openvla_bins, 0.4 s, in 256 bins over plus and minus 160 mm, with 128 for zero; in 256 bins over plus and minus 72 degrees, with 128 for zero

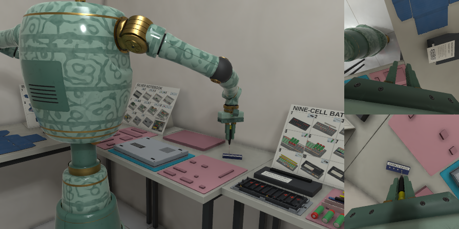R 270 104 1361, 0 98 22, -96 6 -27, 14. L -587 -43 1532, -1 97 23, -25 -22 94, 22. Base. Camera 506, 1 -97 -22

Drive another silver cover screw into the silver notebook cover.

128 131 129 128 128 128 1 128 128 128 128 128 128 51 128 128 128
